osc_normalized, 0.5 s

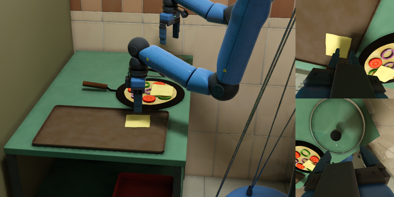R 640 -216 138, 0 0 -100, 0 -100 0, 94. L 459 259 50, 0 4 -100, 57 -82 -3, 33. Base. Camera -372 1337 786, 52 -72 -46, -81 -59 0

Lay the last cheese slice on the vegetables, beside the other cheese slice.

[0.000, 0.000, 0.000, 0.000, 0.000, 0.000, -1.00, 0.001, -0.010, -0.189, -0.003, 0.023, 0.000, 0.29, 0.000, 0.000, 0.000]
